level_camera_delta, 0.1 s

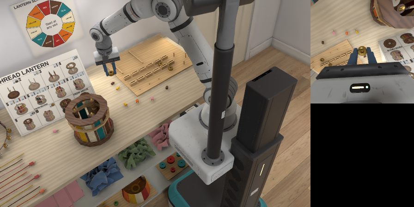R -289 872 1059, 0 100 0, -97 0 -26, 27. Base. Camera 1092, -6 72 69, 100 9 0

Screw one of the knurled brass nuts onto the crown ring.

R461498455500507500473 B500500500
